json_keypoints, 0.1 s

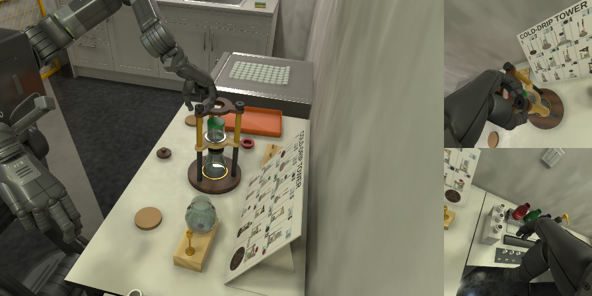R 399 -268 342, 0 0 -100, 94 -34 0, 69, tips 16 5 124, 21 90 125, 4 89 125, -10 40 66, -21 39 60. L 509 228 320, 0 0 -100, -90 -44 1, 34, tips 15 -22 124, 23 -71 125, 7 -72 126, -10 -41 66, -21 -39 60. Base. Camera 754 -564 803, -17 78 -61, 97 24 4
{"right": {"points": [399.0, -268.5, 462.2, 357.0, -253.3, 342.1, 441.2, -283.7, 342.2], "thumb": [15.5, 5.2, 124.3], "index": [21.1, 89.9, 125.2], "middle": [3.6, 89.4, 124.9], "ring": [-9.9, 40.2, 66.3], "little": [-21.4, 39.2, 59.8]}, "left": {"points": [509.5, 228.1, 440.2, 484.6, 215.6, 320.3, 533.5, 239.6, 320.0], "thumb": [14.7, -22.0, 124.1], "index": [23.3, -71.3, 125.4], "middle": [6.6, -71.6, 125.6], "ring": [-9.6, -40.6, 65.7], "little": [-21.1, -38.8, 59.8]}, "base": [0.0, 0.0, 0.000]}

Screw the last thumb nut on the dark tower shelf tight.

{"right": {"points": [399.6, -268.9, 462.1, 357.6, -253.5, 342.1, 441.5, -283.8, 342.0], "thumb": [15.4, 5.4, 124.3], "middle": [3.6, 88.8, 125.7], "ring": [-10.4, 39.9, 66.2], "little": [-21.2, 39.2, 59.9]}, "left": {"points": [510.1, 227.7, 439.9, 493.7, 204.9, 320.1, 525.8, 249.2, 319.7], "thumb": [14.5, -21.8, 124.1], "index": [23.3, -71.2, 125.4], "middle": [6.5, -71.0, 125.6], "ring": [-9.6, -40.3, 65.0], "little": [-20.9, -38.7, 59.9]}, "base": [-0.1, 0.0, 0.000]}
